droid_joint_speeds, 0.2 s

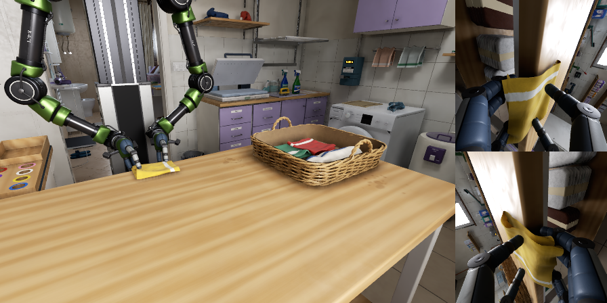R joints -80 -27 81 -107 -80 -46, 324 -58 877, 83 19 -52, -53 0 -85, 25, tips 0 -21 143, 12 23 145, -12 21 145. L joints -82 -24 80 -105 -82 -49, 324 44 878, 84 -16 -53, 53 0 85, 45, tips 0 31 145, 12 -31 146, -12 -31 146. Torso joints 773. Base. Camera 1187 -195 1263, -79 49 -36, 53 85 0

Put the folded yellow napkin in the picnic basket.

[-0.06, -0.05, 0.11, 0.04, -0.03, -0.07, 0.80, 0.000, -0.006, 0.011, 0.000, 0.000, 0.000, 0.000, 0.000, 0.000, -0.04, -0.04, 0.12, 0.03, -0.02, -0.08, 0.64, 0.000, 0.000, 0.005, 0.000, 0.000, 0.000, 0.000, 0.000, 0.000, 0.000, 0.000, 0.000, 0.00]
